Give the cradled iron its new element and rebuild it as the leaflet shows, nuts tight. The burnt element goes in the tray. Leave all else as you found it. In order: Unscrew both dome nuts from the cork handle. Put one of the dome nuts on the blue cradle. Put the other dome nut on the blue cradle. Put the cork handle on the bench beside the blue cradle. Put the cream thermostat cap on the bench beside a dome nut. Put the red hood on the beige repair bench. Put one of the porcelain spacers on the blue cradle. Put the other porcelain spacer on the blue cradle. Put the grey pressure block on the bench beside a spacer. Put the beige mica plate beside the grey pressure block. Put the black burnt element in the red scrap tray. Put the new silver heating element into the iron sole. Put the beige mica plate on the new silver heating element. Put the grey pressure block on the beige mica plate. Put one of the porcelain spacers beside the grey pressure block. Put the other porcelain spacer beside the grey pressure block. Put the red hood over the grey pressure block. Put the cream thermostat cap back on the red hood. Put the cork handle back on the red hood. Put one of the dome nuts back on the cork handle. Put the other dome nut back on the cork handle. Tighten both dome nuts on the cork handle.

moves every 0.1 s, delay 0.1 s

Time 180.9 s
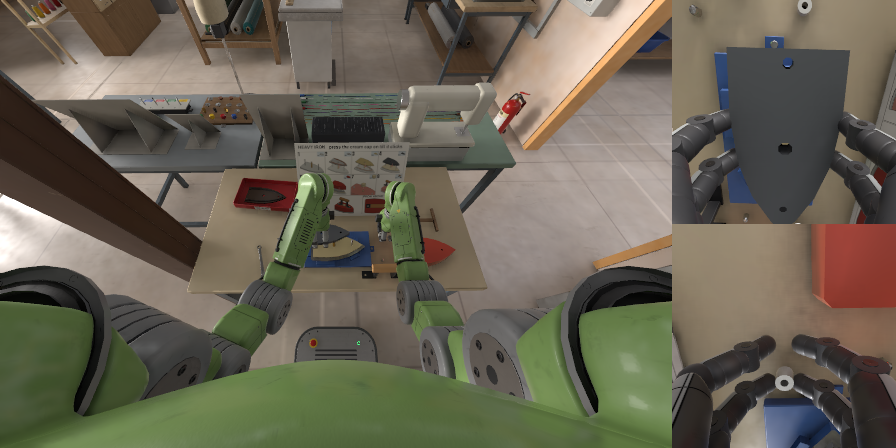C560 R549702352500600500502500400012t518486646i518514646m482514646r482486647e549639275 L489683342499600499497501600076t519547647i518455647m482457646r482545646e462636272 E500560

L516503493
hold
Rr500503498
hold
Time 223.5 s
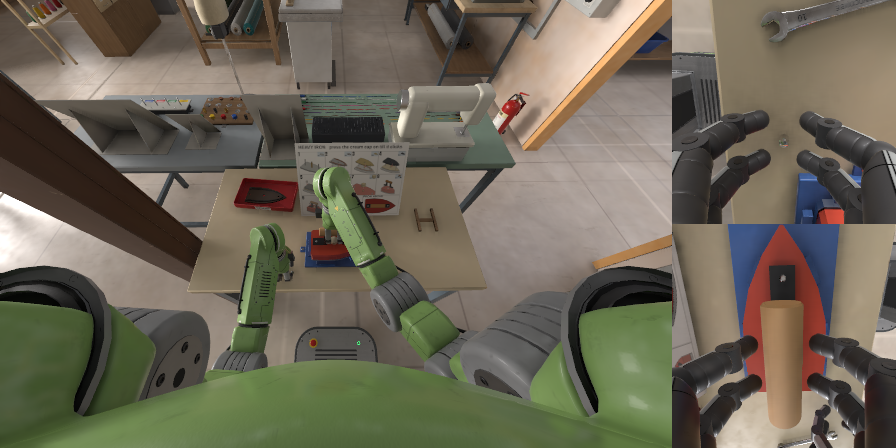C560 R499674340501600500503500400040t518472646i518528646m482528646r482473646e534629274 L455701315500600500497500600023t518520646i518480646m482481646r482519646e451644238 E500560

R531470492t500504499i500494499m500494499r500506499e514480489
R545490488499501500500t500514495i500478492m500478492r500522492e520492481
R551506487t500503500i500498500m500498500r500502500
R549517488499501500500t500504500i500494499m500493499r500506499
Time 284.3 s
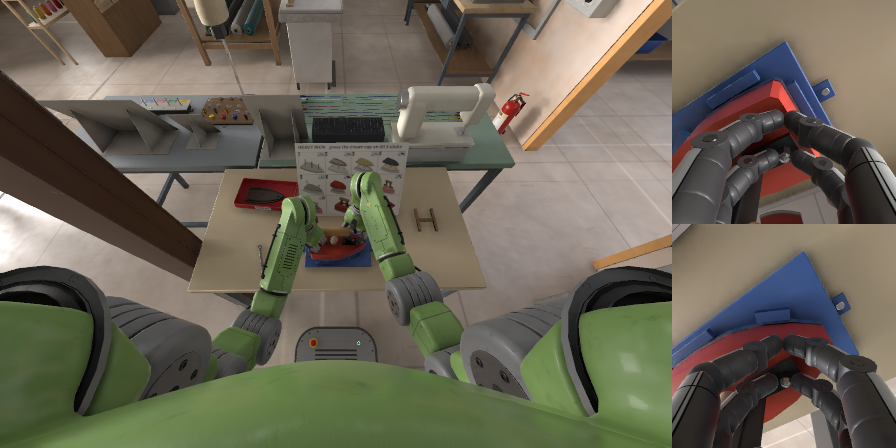C560 R518689344494599490585500447000t518493647i518507647m482514647r482487647e542629276 L480689336506599510415500553000t518506647i518493647m482489647r482514647e455645258 E500560

R504505495500519500500t500503500 L496501503500524500500t500496498i500506497m500505497r500495498
R506505493500537499500m500499500r500506500 L494502506499546501500t500495498i500507497m500506497r500494498
R506505491500546499500t500503499i500495498m500498500r500502499 L494502508500558501500t500496498
R506505491500547499500t500505498i500492497m500495499r500505498 L495501509500561500500
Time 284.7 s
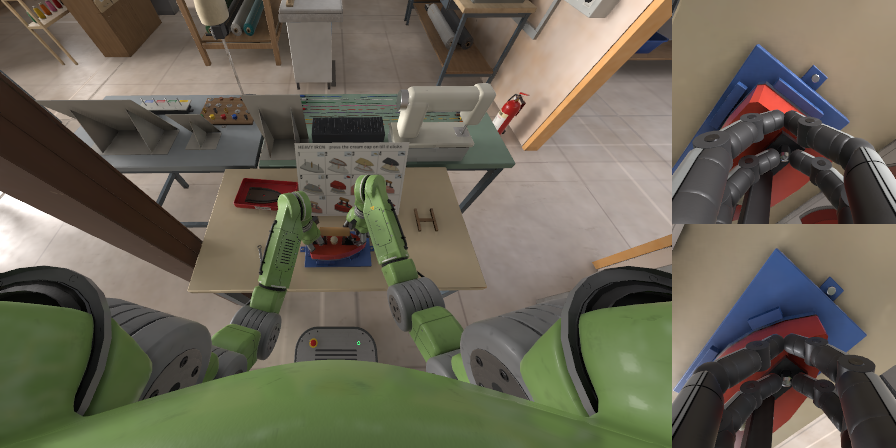C560 R519689343491599493561501421000t518494647i518507648m482514646r482490647e543631273 L479689338510599506447500585000t518506647i518493647m482490647r482512646e455644260 E500560

R505505490499548499500 L497501509500561500500
R503504490499548499500i500494497 L499501510501561501500
R501504490499548499500m500497499 L501500510501561501500
R500504490499546500500t500516491i500478487m500480490r500521489 L503500509501559501500i500506497
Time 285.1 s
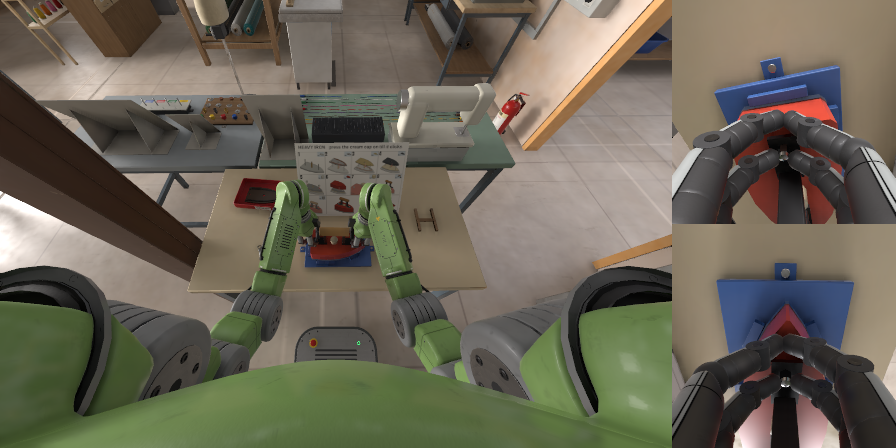C560 R520689340489599501496500400000t518494647i518506647m482512646r482490646e545635266 L478689342511599496533500594000t518506647i518493647m482489647r482512646e456640269 E500560

R499504491499536500500t500527482i500463473m500465478r500536476 L504501507500547500500
R499504493499525500500t500531478i500458466m500460471r500541469 L503501505500533500500t500497498i500505498
R500503496499512500500t500521486i500468478m500469482r500532480 L502500503501518500500t500500498i500501498m500504498r500499499
R500502497t500503496i500490493m500489495r500512494 Lt500507499i500495499m500499499r500502500
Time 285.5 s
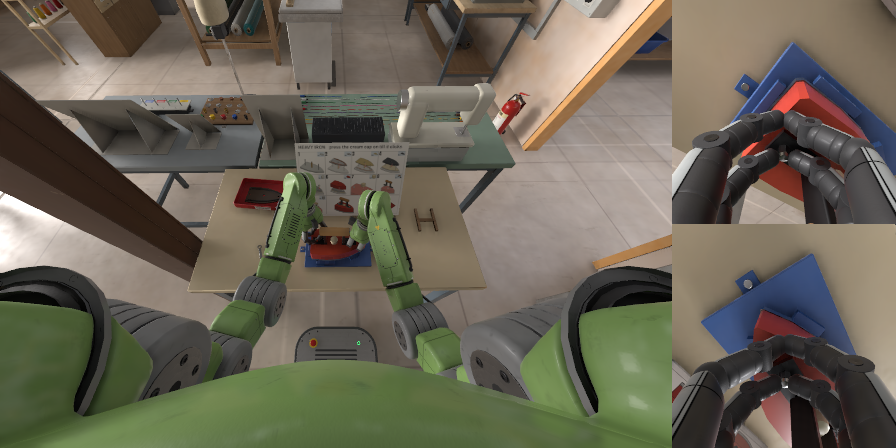C560 R520689338490599506452500412000t518496646i518505646m482510644r482491645e546638261 L480689344507599489581501559000t518506647i518493647m482489647r482511646e458636276 E500560

R501501498t500490501i500508500m500504502r500496501 L500500501t500510500i500491500m500496500r500504501
R501499499500496499500t500490501i500510501m500506502r500494501 L499499500501495500500i500491501m500496500r500504501
R502498502500476499500m500506502r500493501 L497498496501474500500m500496500
R502497506500454500500m500505502r500494501 L495498492500452500500
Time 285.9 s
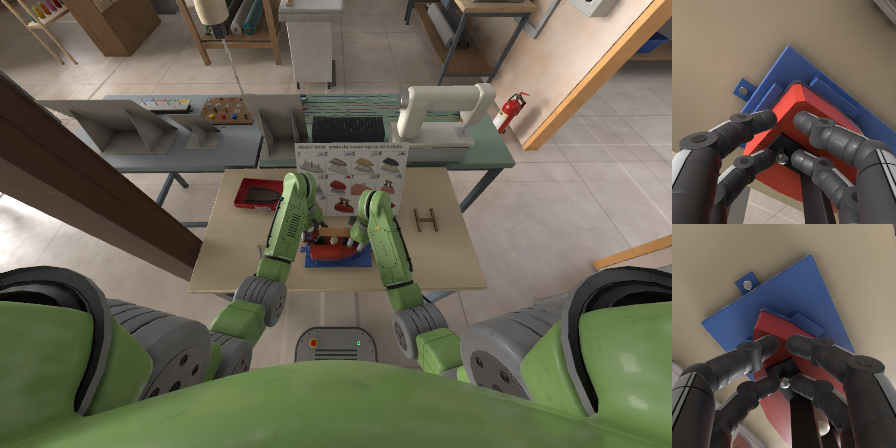C560 R520689337490599505457500410009t518487646i518512646m482513646r482487646e546638260 L480689344507599491578500562014t518516646i518485647m482485647r482515646e458636275 E500560

R501498508500443500500r500495501 L495498490500442500500i500500499m500499500
R498498509500442500500t500499500m500501500r500500501 L497499489500441500500t500499500i500501500
R497499509500441500500i500501500m500499499r500501500 L499500489500439500500m500501500
R496499507500443500500m500498499r500502500 L501500489499439500500
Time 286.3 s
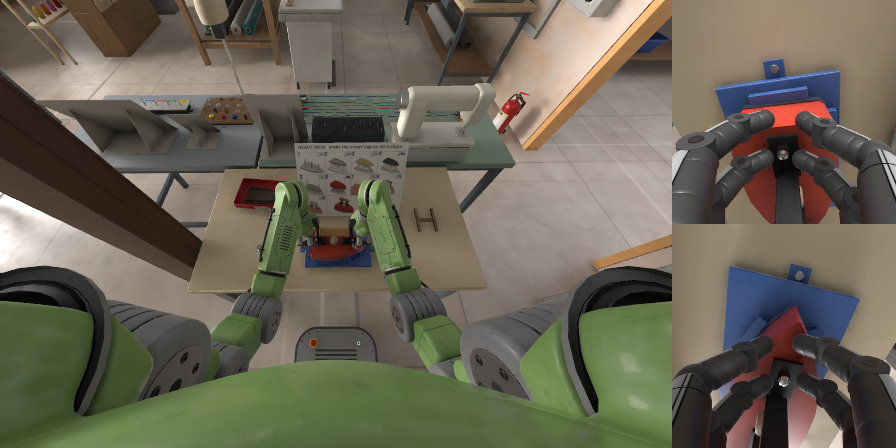C560 R520688341490599495537499407014t518485646i518515647m482517647r482483647e544634268 L478688340512599500505500600015t518516646i518485647m482484647r482516647e456641267 E500560

R496500505501456500500 L503500490499440500500
R496501502501470501500 L505500491500442500500
R498501500500485500500 L505501493500454500500
R500501499500495500500 L504502495500468500500
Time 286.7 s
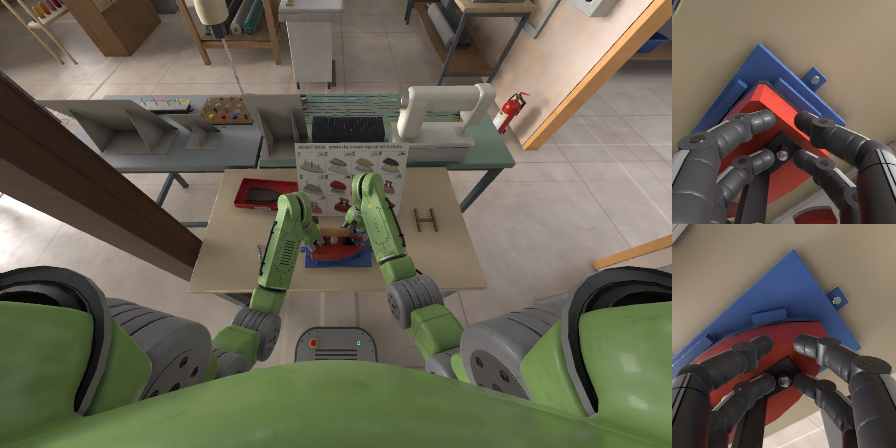C560 R518689343494599491582500443015t518484646i518515647m482516646r482485647e542630274 L479688336508599509428500569014t518515646i518485647m482484646r482516647e455644259 E500560

L502502498500483500500
hold
Li500499500
hold
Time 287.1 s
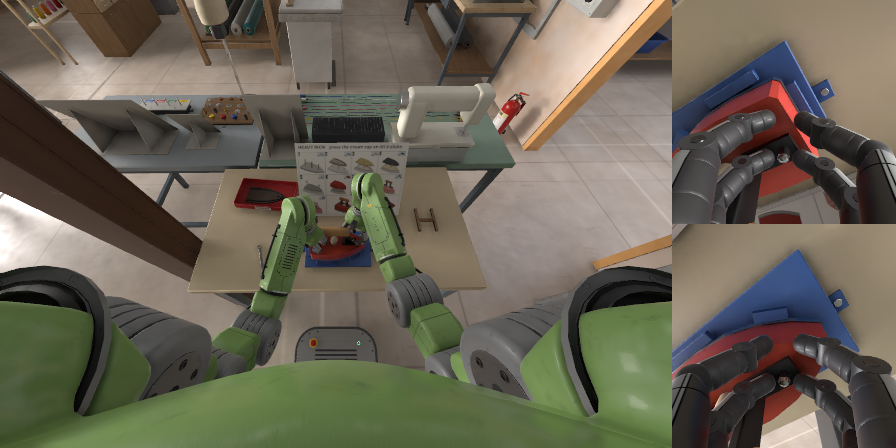C560 R518689343494599491583500444015t518484646i518515647m482516646r482484647e542630275 L480689336506599510415500552014t518515646i518485647m482485646r482516647e455645258 E500560

R501501499500504500500 L500500500500501500500
R503501496500523500500 L499500500500507500500
R505501494500539499500 L499500501500513500500
R504502495500531499500 L499502500500511500500
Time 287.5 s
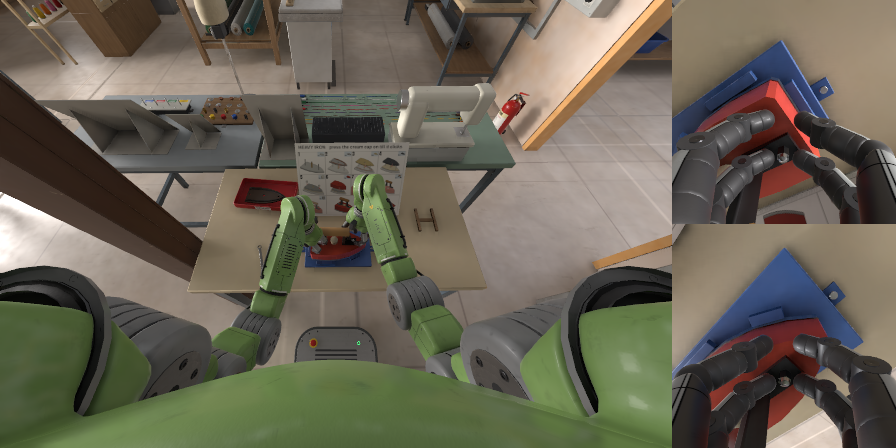C560 R519689342492599492569500427015t518484646i518515647m482515646r482485646e543631274 L480689336507599510419500558015t518515646i518484647m482484646r482516647e455645258 E500560

R502504498t500503500i500497500m500498500r500502500 L500504499t500498500i500503500m500502500r500497500
Rt500505500i500495500m500496500r500504500 L500504499t500495500i500505500m500504500r500495500
R501504499i500495500 Li500505500m500504500
Rt500505500i500495500m500496500r500504500 Lt500495500i500505500m500504500r500495500
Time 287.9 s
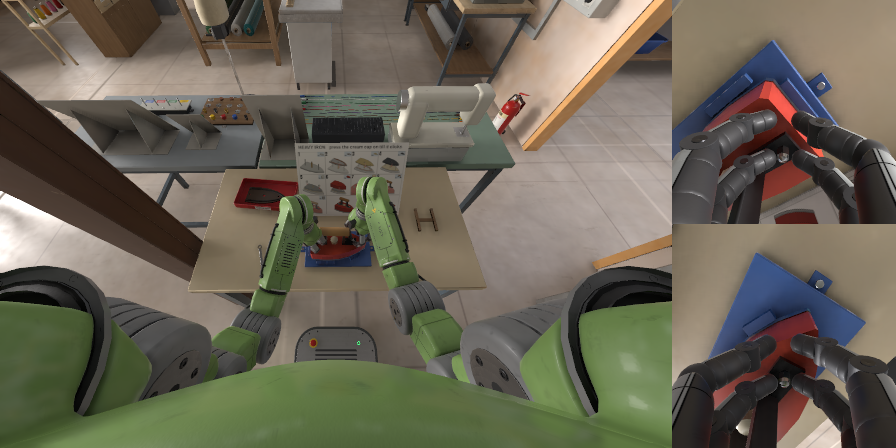C560 R520689343491599494554500416008t518488647i518512647m482513646r482487646e544632272 L479689337508599510423500563009t518512646i518487647m482487646r482515647e455645259 E500560

R501504499500501500500t500505500i500495500m500496501r500504501 Lt500495500i500500499m500499500r500495500
Rt500505500i500495500r500499500 Lt500495500i500500499m500499500r500494500
Rt500503500i500497500m500499500r500500501 Lt500496500
Rt500507496i500489494m500488495r500512495 Lr500494499
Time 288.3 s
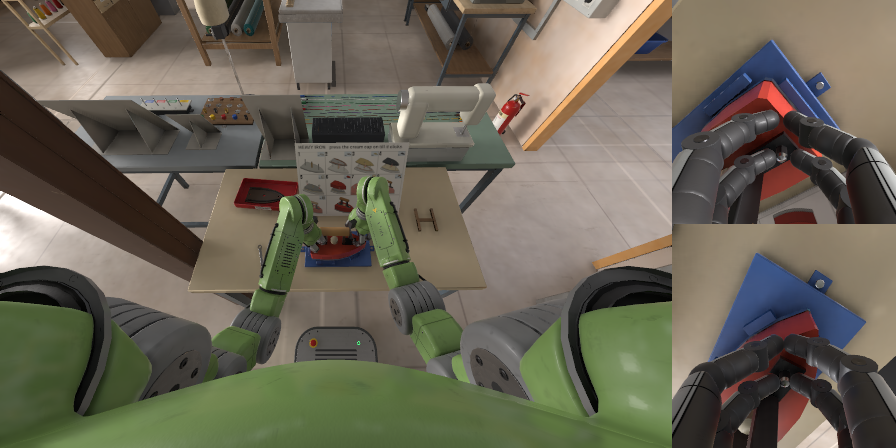C560 R520689343490599494553500415000t518493647i518508647m482512647r482488647e544633272 L479689338508599511423499563002t518506646i518488646m482486647r482513647e455645259 E500560

R500505499500503499500t500517489i500474483m500473485r500528485 L501505499498504500500m500501500r500493499
R502504496500519499500t500521487i500469479m500468481r500532481 L499505501498523500500
R503504492500537500500t500514493i500479488m500477489r500522489 L497504504499544501500i500499500r500498500
R502503491500546500500t500506497i500490495m500487495r500513495 L496504506499554501500t500492496i500511495m500512495r500489495
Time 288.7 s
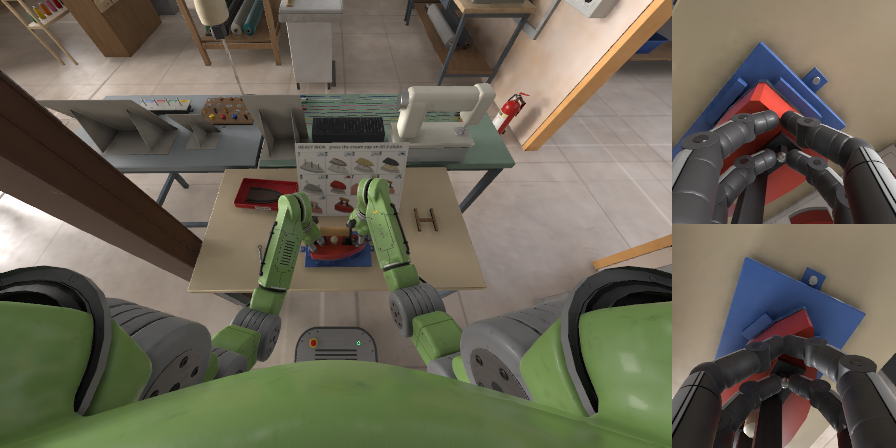C560 R520689342490599496537500407000t518495645i518505645m482510645r482491645e544633271 L479689338510599508439500579001t518504646i518488646m482486646r482509646e455645260 E500560

R501503490500548500500t500498500i500500499m500497500r500503500 L497504507499556500500t500482489i500526486m500527486r500474485
R500503490499548499500r500503499 L499504507499557500500t500473481i500538474m500540473r500461472e503495519
R498504490499548499500e502505484 L501503508500557501500t500478486i500531481m500534480r500467479e504495520
R497504491499548499500i500499500 L500503508501557501500t500486491i500522488m500524488r500476487
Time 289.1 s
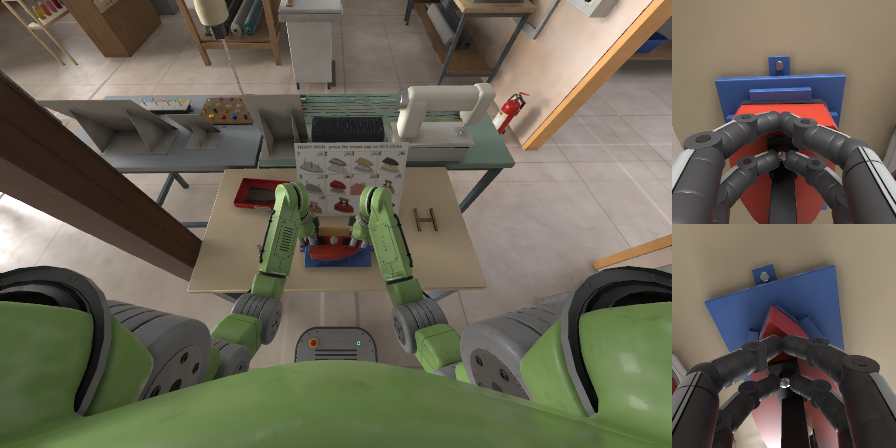C560 R520688339489599504469500405000t518492645i518506645m482511646r482489646e545637263 L479689341513599498516500599000t518501644i518491644m482491644r482506644e455641267 E500560

R495504492499546500500t500512493i500483491m500480490r500521490 L500502508501554501500t500493495i500512494m500514494r500486493
R495504495499537499500t500523485i500468478m500464477r500536477 L497502508501543501500t500500499i500502499m500501500r500503502
R495503498500525499500t500526482i500464471m500459471r500540471 L496502507500529501500t500502500i500498501m500496502r500507503
R495502501500512500500t500517488i500474481m500469481r500530481 L495502506500515501500t500505501i500496501m500493502r500509503
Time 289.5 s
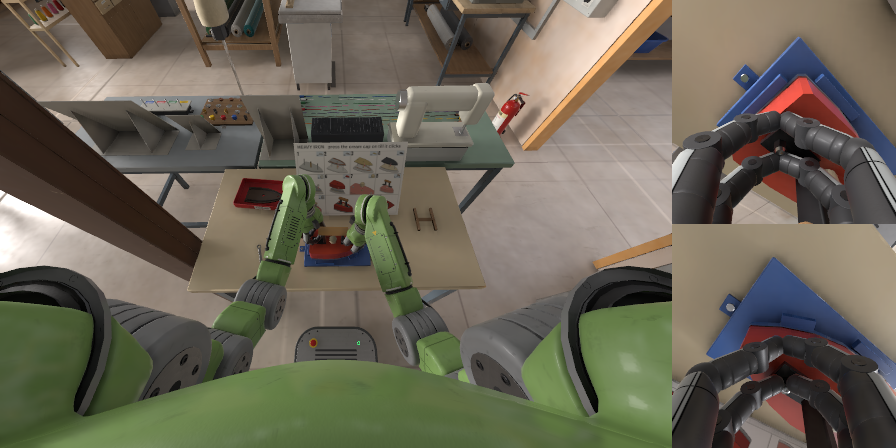C560 R519689336493599509422500438000t518495644i518504644m482509644r482493644e545639260 L480689344508599490575500566000t518503645i518491645m482494643r482501642e457638276 E500560

R496501503t500500498i500496496m500489495r500509496 L495502505t500510502i500494502m500490503r500513504
R496499504t500487502i500513503m500505501r500493502 L496500505t500514502i500493502m500490503r500515504
R496497504499496499500t500486503i500516504m500507502r500490503 L496498505504500502500t500513502r500515504
R499497507500475499500t500489503i500514504m500508502r500491503 L495497503504481502500t500511502i500498500r500515504
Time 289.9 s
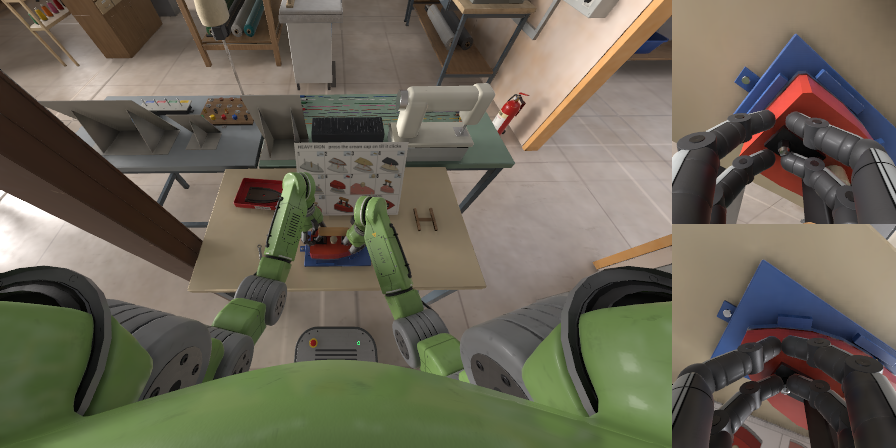C560 R519689336493599509418500442005t518488644i518509644m482511645r482490645e546639258 L480689343509599487578501563012t518512645i518484647m482484646r482506643e457637278 E500560

R503498509500453500500t500497501i500506502r500494502 L494498498503461502500t500504501m500499500r500513504
R505498508500442500500m500502501r500499501 L495499492501451501500t500499500m500501500r500503501
R505498506500439500500t500502500i500499500m500499500 L497499489501448501500r500498500
R502498507501439500500i500498500m500499500r500501500 L499499488500447501500r500496499
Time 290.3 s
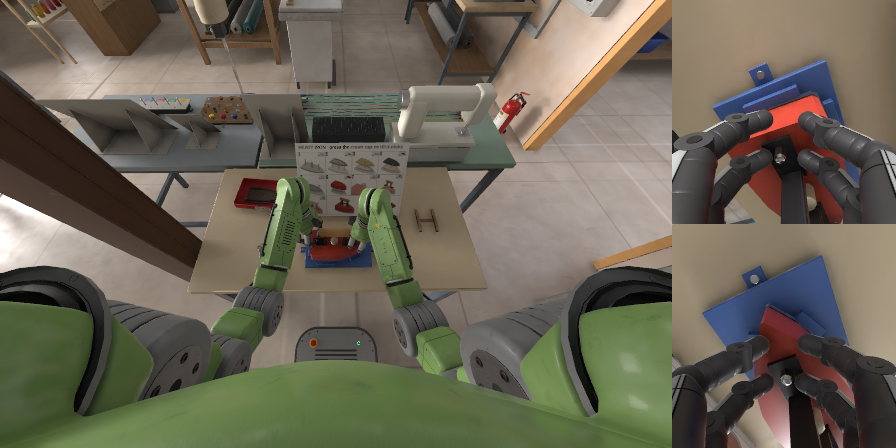C560 R520688338490599502473500404021t518481646i518519647m482517647r482483647e546637261 L478688341511599496531500595018t518518647i518483646m482483647r482520648e456640270 E500560

R499499508501440500500 L501499489500447500500t500499500i500501500
R497500509500440500500t500501501 L502499491500447500500
R495500508500442500500i500499500 L503501492500449500500t500499500m500501500r500498500
R495500506500454500500t500501500r500501499 L503502495500460500500
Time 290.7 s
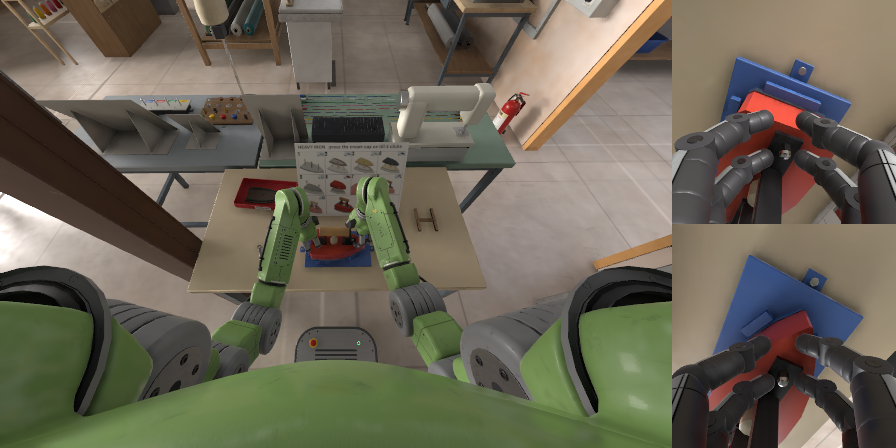C560 R520688342491599493558499418018t518483647i518517647m482516647r482484647e544632271 L478688338510599505455500589016t518516646i518484646m482484647r482517647e455644263 E500560

R496502502500468500500 L502502496500473500500r500499500
R498501500501484500500t500501500i500499500 L501501497500486500500
hold
hold
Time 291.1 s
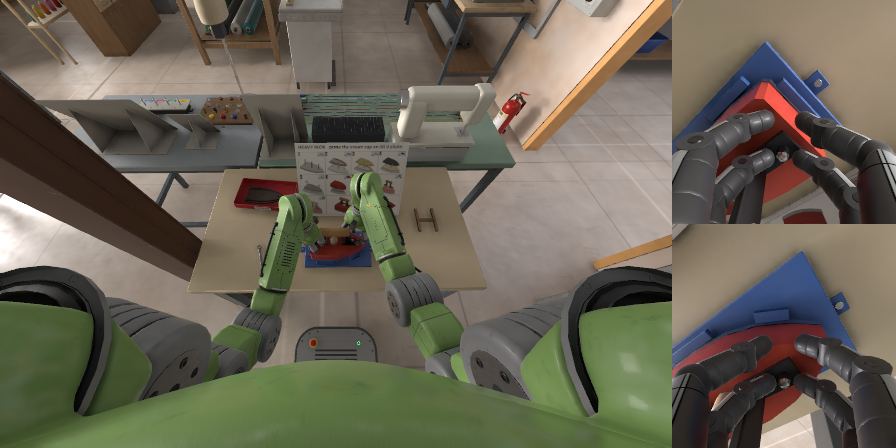C560 R518689343495599491585499448016t518484647i518516647m482516647r482485646e542629275 L479689337508599509427500569016t518516646i518484646m482485647r482515647e455645259 E500560

hold
R500500497500507500500 L498501502500521500500
R501501496500513500500r500500501 L496501504500539500500
R501503497500511500500 L497502503500530500500
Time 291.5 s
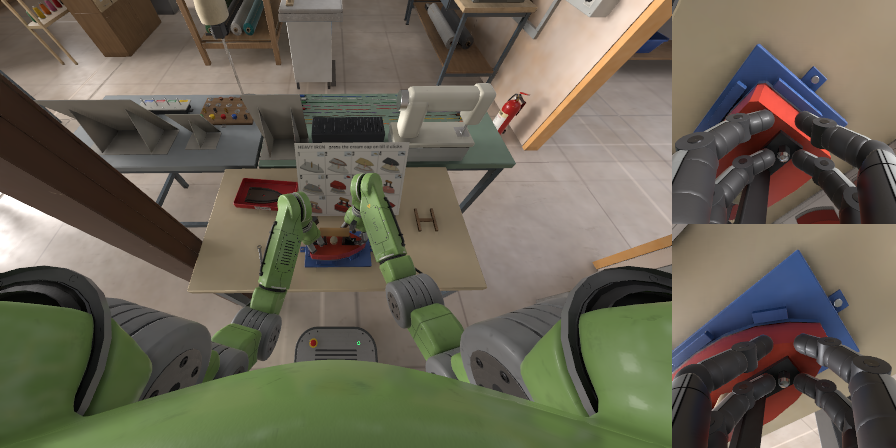C560 R518689343494599491581500442016t518484647i518516647m482516647r482485646e542629274 L479689337510599507442500582016t518516646i518484646m482485646r482515646e455645260 E500560

R500504499t500503500i500496500m500497500r500502501 L499504501500512500500t500498500i500502500m500502500r500498500
Rt500505500i500494500m500495500r500504500 Lt500496500i500505500m500504500r500496500
R501505499t500505500i500494500r500505500 Lt500496500
Rt500505500i500494500m500495500 Lt500496500i500505500m500504500r500496500
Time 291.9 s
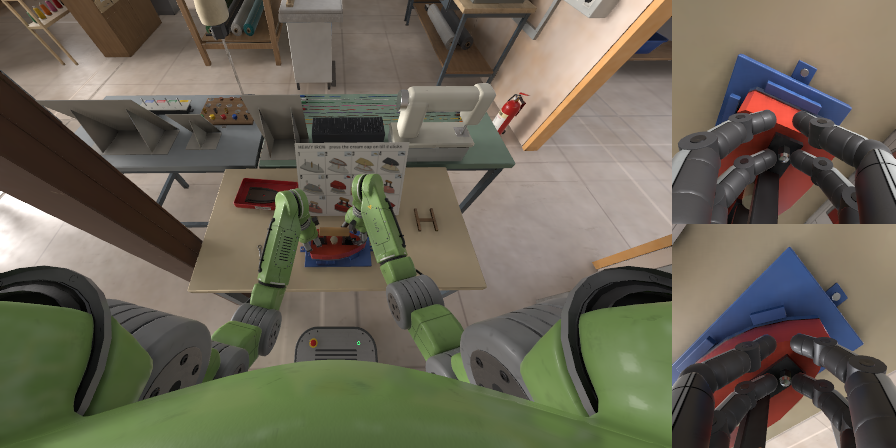C560 R518689343493599492577500436008t518488647i518512647m482513646r482487646e542630275 L478689339511599505458500591010t518513646i518487646m482487646r482513646e455645262 E500560

Rt500505500i500494500m500501501r500504501 L500504499t500496500i500505500m500504500r500496500
Rt500505500i500494500r500499501 Lt500496500i500505500m500499500r500501500
Rt500503498i500495497m500495498r500504498 Lt500496500i500505500
Rt500512493i500481489m500480491r500519491 Lt500496500i500504500
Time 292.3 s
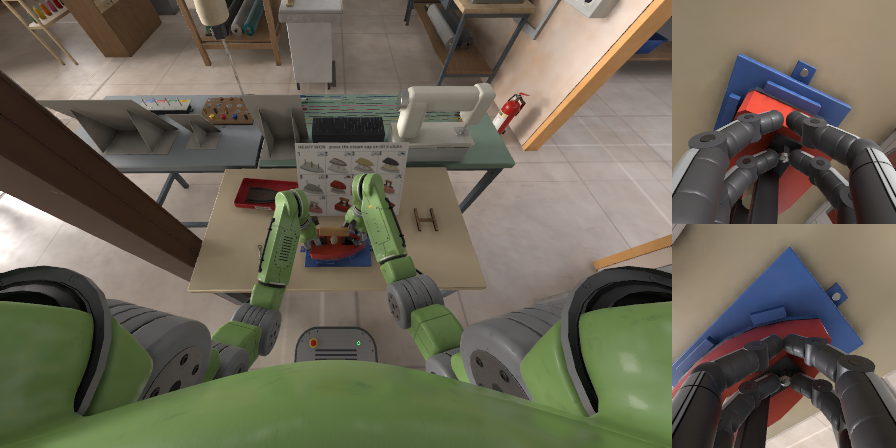C560 R518689343493599491577500436000t518493647i518507648m482513646r482489646e542630275 L478689339511599506458500591000t518508646i518492647m482488646r482512646e455645262 E500560

R501504498500504500500t500516490i500476485m500474487r500524487 L499504500499504501500t500497498i500506497m500506498r500494498
R503504496500524500500t500509496i500487493m500485494r500514494 L499503503499523501500t500487492i500520488m500520491r500480491
R505503492500547499500t500500499i500498499m500496499r500504499 L498503506500544501500t500493495i500512493m500513495r500487495
R505503490500558499500t500499500i500499499m500497500r500503500 L499503508500554500500t500499500i500502499m500503500r500497500
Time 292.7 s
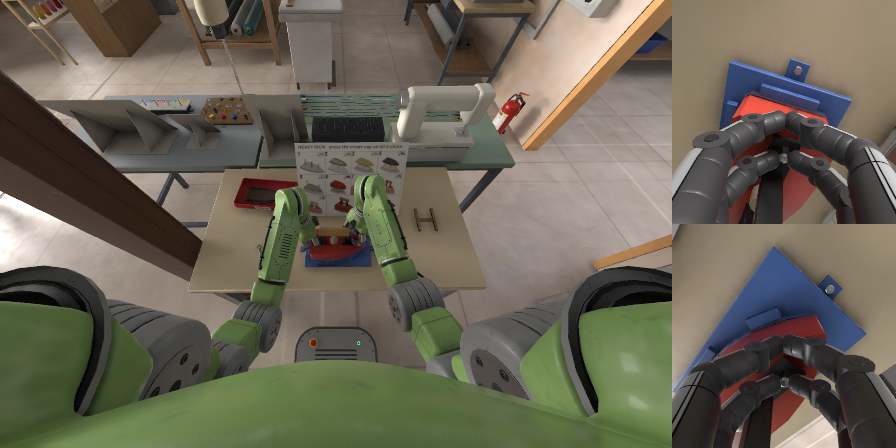C560 R519689342491599493560500420000t518494645i518505646m482510645r482490645e543631273 L478689340512599502479500598000t518506645i518495645m482490645r482510645e455644264 E500560

R504503489500561499500 L501503508500556500500m500503500
R502504489500561499500r500504499 L503503508500556501500t500499500
R501504489499559500500m500497499 L504503507500554501500i500502499
R501504491499547500500 L504503505500543501500
